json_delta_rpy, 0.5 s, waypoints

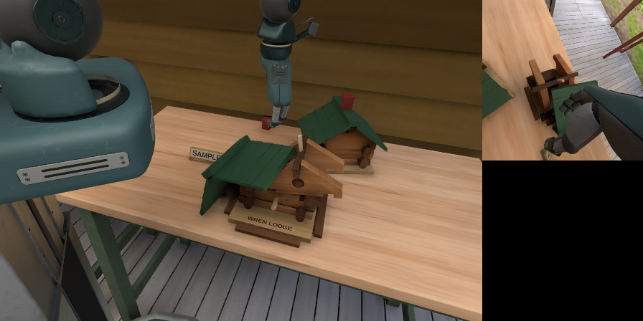R 447 165 1070, 14 58 -80, -19 -78 -60, 56, tips 15 11 125, 21 82 125, 4 82 125. Base. Camera 132 -428 1375, 30 76 -57, 93 -35 2

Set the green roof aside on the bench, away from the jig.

{"arm": {"position": {"x": -19.5, "y": 1.6, "z": 15.6}, "rotation": {"roll": 0.1, "pitch": 0.0, "yaw": 35.7}, "grip": 0.54, "thumb": {"thumb_x": 0.0, "thumb_y": 2.5, "thumb_z": -0.1}, "index": {"index_x": 0.0, "index_y": -1.3, "index_z": -0.2}, "middle": {"middle_x": 0.0, "middle_y": -2.0, "middle_z": 0.0}}}
